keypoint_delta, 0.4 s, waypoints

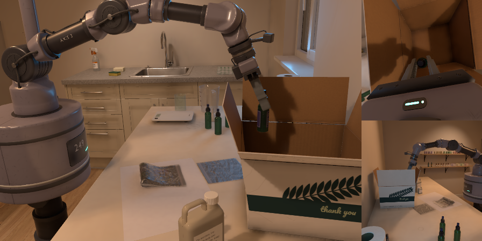R 233 257 890, 40 92 -5, -14 0 -99, 31. Camera 546, -1 32 95, 100 5 0

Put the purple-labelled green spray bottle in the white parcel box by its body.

R517587490496499501503499509
